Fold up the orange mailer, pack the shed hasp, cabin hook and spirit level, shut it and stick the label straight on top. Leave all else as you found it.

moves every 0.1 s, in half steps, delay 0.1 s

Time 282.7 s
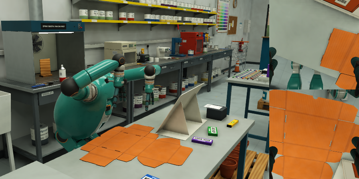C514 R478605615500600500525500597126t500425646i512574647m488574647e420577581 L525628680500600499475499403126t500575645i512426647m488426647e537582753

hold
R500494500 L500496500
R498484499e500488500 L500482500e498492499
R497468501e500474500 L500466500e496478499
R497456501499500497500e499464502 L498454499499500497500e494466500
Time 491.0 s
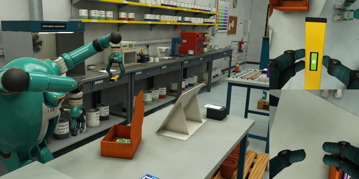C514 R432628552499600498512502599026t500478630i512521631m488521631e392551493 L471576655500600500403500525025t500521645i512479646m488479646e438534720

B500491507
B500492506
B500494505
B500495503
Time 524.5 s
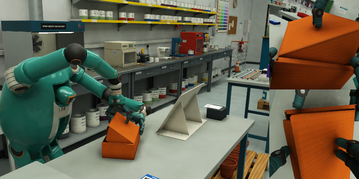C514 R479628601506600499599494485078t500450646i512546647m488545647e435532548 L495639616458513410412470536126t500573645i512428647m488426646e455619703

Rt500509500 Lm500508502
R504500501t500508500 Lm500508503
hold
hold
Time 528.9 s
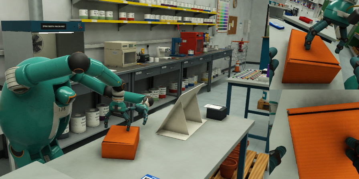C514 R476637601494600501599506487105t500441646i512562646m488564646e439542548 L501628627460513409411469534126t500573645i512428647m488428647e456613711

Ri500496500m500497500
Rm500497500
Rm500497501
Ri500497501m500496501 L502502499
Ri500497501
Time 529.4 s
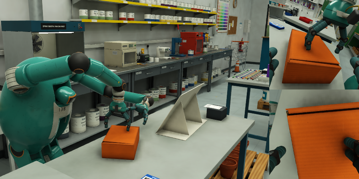C514 R476637601494600501599506487103t500441646i512559646m488563646e439542548 L501628627460513409411470534126t500573645i512428647m488428647e456613711

Ri500497501m500495501
Rm500495501
Ri500497501m500495501
Rm500494501
R496508499
R496512499
hold
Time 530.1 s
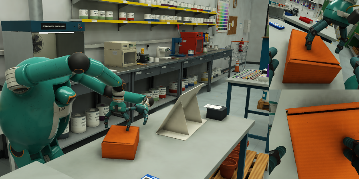C514 R476637601494600501599506487102t500441646i512558647m488561646e439542548 L501628627460513409411470534126t500573645i512428647m488428647e456613710

R496512499m500495501
Ri500497501
hold
Ri500497500
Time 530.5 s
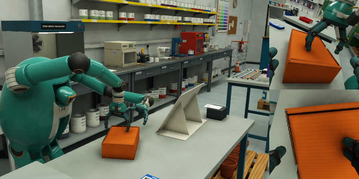C514 R476638601495600501599505487101t500441646i512558647m488560647e439542548 L501629627460513409411470534126t500573645i512428647m488428647e456613710

hold
R496504499t500502500i500496500m500494500 L503498503501498498500t500496500i500503500m500503500
R496484499t500511500i500490500m500487500 L519488528510498476500t500488500i500512500m500511500
R498456499i500488500 L537476556518496455500t500488500m500511500
R496436493t500509500i500488500m500488500 L547468569523496443500t500490500i500511500m500510500
R486438481t500505500i500488500m500488500e479458479 L547472569524496441500t500494500i500511500m500510500e500438556
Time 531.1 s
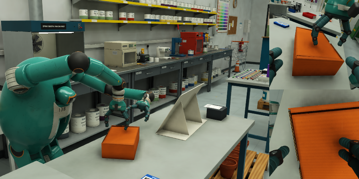C514 R476633601493600501599507487083t500449646i512549647m488550646e438540547 L505626633466526410406483531109t500563646i512438647m488438647e457609715

R473458456t500504500i500488500m500488500e471462458 L547476561524496441500t500495500i500511500m500510500
R459478431t500506500i500488500m500488500e464470435 L545482555526494440500t500495500i500511500m500510500
R451490418t500508500i500488500m500488500e458476427 L545486545524494441500t500494500i500511500m500510500
R450496415499498502500t500509500i500488500m500488500e453482426 L543492541524496441500t500493500i500511500m500510500
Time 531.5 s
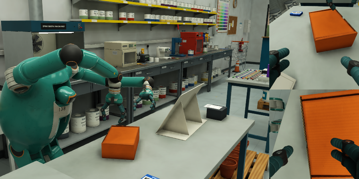C514 R470623591493600501599507487064t500455646i512535647m488536647e431531538 L517621647488554417406522527089t500556646i512450647m488449647e455596727

R451490417t500511500i500488500m500488500e448482430 L545488539524496439500t500492500i500511500m500511500
R449496417t500512500i500487500m500488500e446490430 L542498536525494443500t500491500i500512500m500511500
R450496415t500512500i500489500m500488500e441490434 L541498534524494441500t500491500i500512500m500511500
R450492415t500513500i500494500m500495500 L544494535524494441500t500491500i500512500m500512500
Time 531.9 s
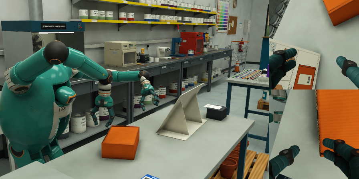C514 R459622573492600501599508488037t500467646i512521647m488522647e420528521 L527620656519567429423555532068t500547646i512463647m488461647e451590735

R448494415499500502500t500513500i500497500m500495500 L542498536526494440500t500491500i500506500m500512500
R452494420t500503499i500497499m500497499 L539498532525494443500t500489499i500506499m500506499
R470496448t500506497i500493498m500492498 L525498522514498463500t500488499m500505499
R491500484t500503499i500498499m500499499 L509500508505500488500t500491500i500501500m500502500
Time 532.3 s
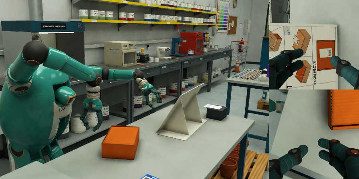C514 R448620554492600501599508488017t500481646i512514647m488515647e404527507 L537619664552563443452577542045t500536646i512474647m488474647e445587741

R500502500t500509498i500495499m500496499 Lt500497499i500504499m500506499
Rt500513496i500492497m500493497 Lt500499500i500502500m500502500
Rt500514494i500490496m500490496 Lt500497500m500502500
Rt500496503i500506502m500505502 Lt500499500m500499500 B501501500
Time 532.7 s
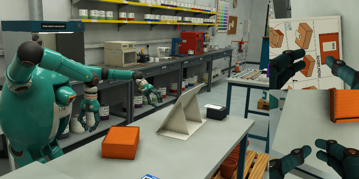C514 R447620552491600500599509488003t500489643i512508645m488509645e402528506 L538619665556562445456579544033t500528645i512477646m488478646e445587742

Lt500497500i500502500m500502500 B502504500
Rt500491504m500508503 Lt500491498i500508498m500507498 B504508500
L502502501t500499500i500501500m500501500 B506512500
Lt500500501i500497501m500497501 B507515501
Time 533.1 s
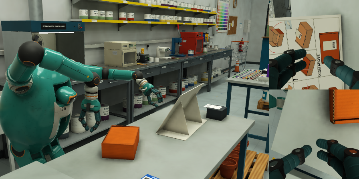C514 R448620553492600500599508488009t500486645i512513647m488513646e404528507 L539618666556562445456579544027t500524645i512480646m488480646e446587743

Lm500495501 B509518501
B510521500
Li500499500 B511523500
B513526501
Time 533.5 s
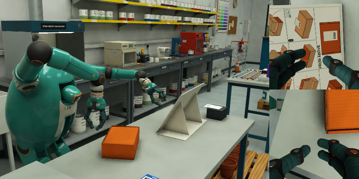C514 R454620560492600500599508488012t500485645i512514647m488514646e410528514 L545618673556562445456579543029t500524646i512477647m488477647e452587749

B515529501
B515531501
B516532501
B517534501
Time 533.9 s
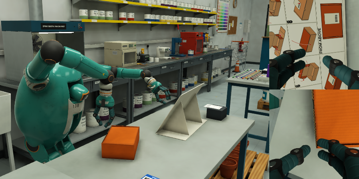C514 R463620570491600500599509488012t500485645i512514647m488514646e420528524 L555619684556562445456579543030t500524646i512477647m488477647e461587760

B518536501
B518537501
B519538501
B519538501
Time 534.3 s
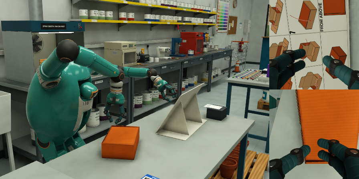C514 R475620583491600500599509488012t500485645i512514647m488514646e432528537 L566619697556562445456579543030t500524646i512477647m488477647e472587773

B519538501
B519538501
B519538501
B519538501
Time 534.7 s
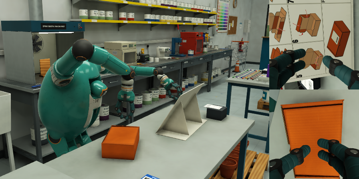C514 R488620598491600500599509489012t500485645i512514647m488514646e445528551 L579619712556562445456579543030t500524646i512477647m488477647e485587787

B518536501
B517535500
B516533500
B516531501
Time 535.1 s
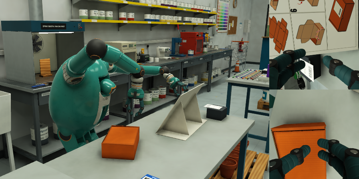C514 R501620611491600500599509489012t500485645i512514647m488514646e458528564 L591619726556562445456579543030t500524646i512477647m488477647e497587801

B515529501
B513527501
B512525501
B511522501
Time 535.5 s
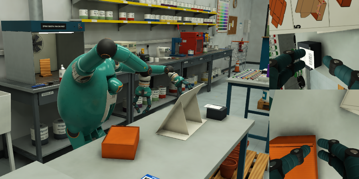C514 R512620624491600500599509489012t500485645i512514647m488514646e470528578 L602619738557562445455579543030t500524646i512477647m488477647e508588814

B510519500
B508516500
R499500498 B506513500
B504509500
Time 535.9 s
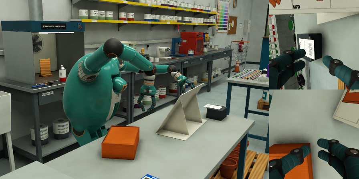C514 R518620630491600500599509489012t500485645i512514647m488514646e474528583 L607619744557562445455579543030t500524646i512477647m488477647e513587819

B503506500
hold
hold
hold
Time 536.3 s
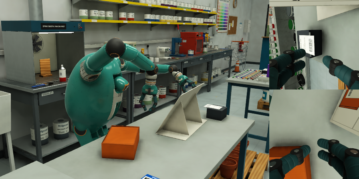C514 R520620632491600500599509489012t500485645i512514647m488514646e476528585 L609619747557562445455579543030t500524646i512477647m488477647e515587821

hold
hold
L516522491492500494500t500497500i500503500m500503500
L533544478484500486500t500496499i500502499m500502499
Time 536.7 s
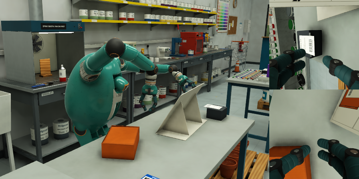C514 R520620632491600500599509489012t500485645i512514647m488514646e476528585 L609619747557562445455579543030t500524646i512477647m488477647e515587821

L539554475481498482500t500491497i500506498m500507498
L539550477481498483500t500497499i500502499m500502499
L537550475481498483500t500494498i500505499m500505499
L537548475481498482500t500504501i500499501m500498501
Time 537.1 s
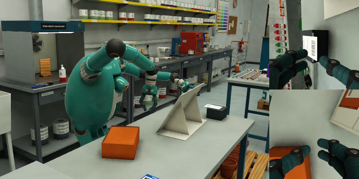C514 R520620632491600500599509489012t500485645i512514647m488514646e476528585 L617628742563547438465588531019t500517644i512481645m488482645e516601815

L539546475481500484500
L539542477484500486500t500505502
L532528479489498491500
L526514480496498495500
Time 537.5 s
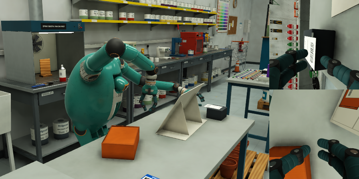C514 R520620632491600500599509489012t500485645i512514647m488514646e476528585 L626638736568530433475595518023t500520645i512481646m488480646e516616802

L524504483
L522502483
L522502483
L521504486
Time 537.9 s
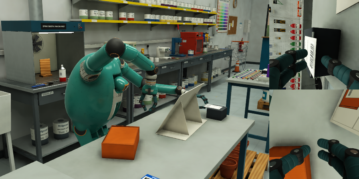C514 R520620632491600500599508489012t500485645i512514647m488514646e476527585 L631640732569527433477596516024t500521646i512481646m488480646e520619794

L512502492
hold
hold
hold
hold
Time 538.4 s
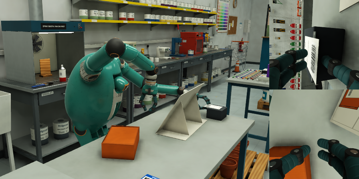C514 R520620632491600500599509489012t500485645i512514647m488514646e476528585 L634641730569528433477596516024t500521646i512481646m488480646e522618791

Lt500495500i500504501m500504501
hold
Lt500495500i500505500m500505500
Lt500495500i500506500m500506500
Lt500495500i500506500m500506500
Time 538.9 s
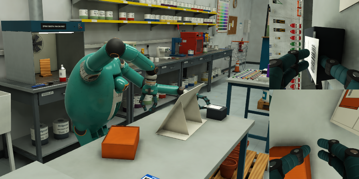C514 R520620632491600500599509489012t500485645i512514647m488514646e476528585 L634641730569528433477596516015t500516646i512485647m488484647e522618791

Lt500495500i500506500m500506500
Lt500495500i500506500m500506500
Lt500495500i500506500m500506500
Lt500495500i500505500m500506500
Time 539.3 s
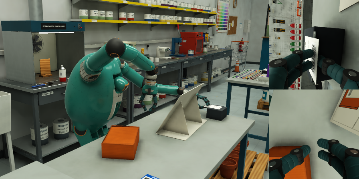C514 R520620632491600500599509489012t500485645i512514647m488514646e476528585 L634641730569528433477596516002t500510646i512492647m488491647e522618791

Lt500497498i500503498m500503498
Lt500492495i500507496m500507496
Lt500486492i500510494m500511494
Li500511495
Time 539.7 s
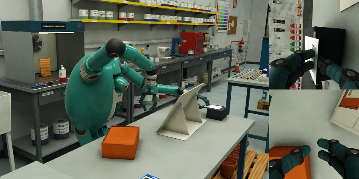C514 R520620632491600500599509489012t500485645i512514647m488514646e476528585 L634640730569527433477596516000t500508645i512494646m488493647e522618791

Lm500511495
hold
hold
L488494508
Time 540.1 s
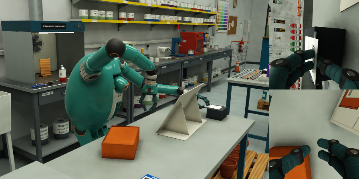C514 R520620632491600500599509489012t500485645i512514647m488514646e476528585 L634640730569527433478596516000t500507644i512494646m488493646e522618791

L476486517
L467482524
L471478523
L476480517
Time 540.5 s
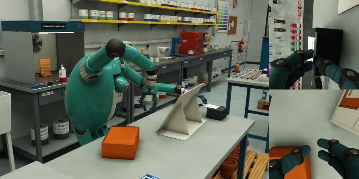C514 R519620632491600500599509489012t500485645i512514647m488514646e477528585 L629637734569528433477596516000t500506644i512494647m488494646e519618797

L476480517
L474472520501500502500
L476464519504502507500e495454549
L482450511511502516500e515424548
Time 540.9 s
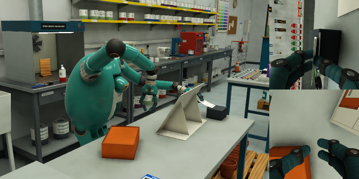C514 R520620632491600500599509489012t500485645i512514647m488514646e476528585 L624632738569529434476596517000t500506644i512494646m488494646e515615805

L491438505517500522500t500489495i500512494e528410534
L499432502520500526500e535412515
L502434501520500528500
L504434499521500530500
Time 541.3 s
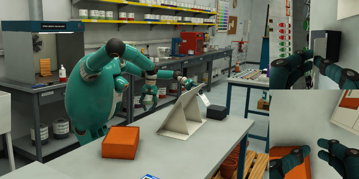C514 R520620632491600500599508489012t500485645i512514647m488514646e476527585 L622619739562548438461587529000t500506644i512494646m488494646e520597813

L504436499520500528500
L500460500511500518500
L500486500
L501500502
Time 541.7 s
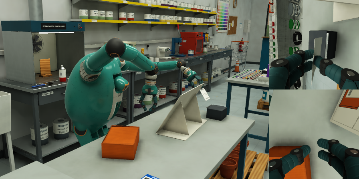C514 R520620632491600500599509489012t500485645i512514647m488514646e476527585 L622609739553564444447576537000t500506644i512494646m488494646e527585810

hold
L494500502
L462494514502496501500
L429490530504492505500
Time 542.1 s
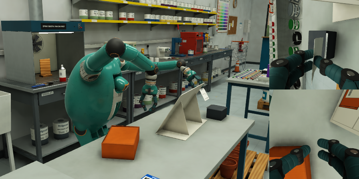C514 R520620632491600500599509489012t500485645i512514647m488514646e476527585 L620609740553564444447576537000t500506644i512494646m488494646e527584810

L414488534502490506500
L412490528502490508500
L412488512503490510500
L411488493503488510500e461444531
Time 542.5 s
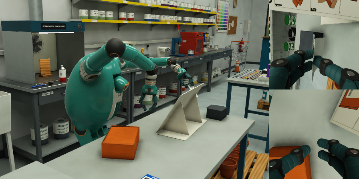C514 R520620632491600500599509489012t500485645i512514647m488514646e476527585 L602606746554568450441573535000t500506644i512494646m488494646e516577823

L417492471503484512500
L424494450504484513500
L434494435506484513500
L444496426506482513500
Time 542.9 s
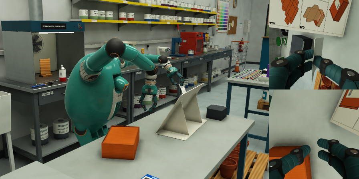C514 R519620632491600500599509489012t500485645i512514647m488514646e476527585 L584605738553574459431566529000t500506644i512494646m488494646e512569826

L448496423503482512500
L447496421503484512500
L448496423504484513500
L445498422506484513500
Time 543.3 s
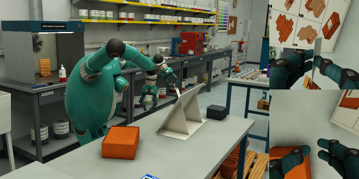C514 R520620632491600500599509489012t500485645i512514647m488514646e476527585 L572604722551580468422559522000t500506644i512494646m488494646e526576814

L448498423505482511500
L448498423505482511500
L448498423504484513500e551482391
L449498427503486512500e540456404
